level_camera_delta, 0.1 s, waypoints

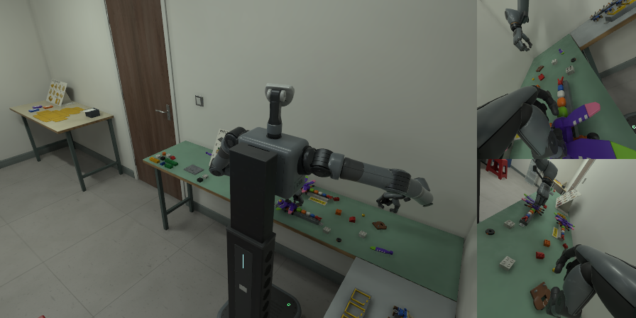R 788 962 1261, 0 100 0, -61 0 80, 14, tips 17 25 107, 26 67 109, 6 44 75, -13 41 67. L 326 1042 1421, 1 100 -1, -95 1 30, 14, tips 17 -25 106, 26 -66 109, 6 -44 73, -13 -40 66. Base. Camera 1889, 0 46 89, 100 0 0

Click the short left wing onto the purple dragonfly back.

R500500500t500499500i500500501m500500500r500500500 L497492501500501501502t501503501i500500500m500501501r500500500 B500500500
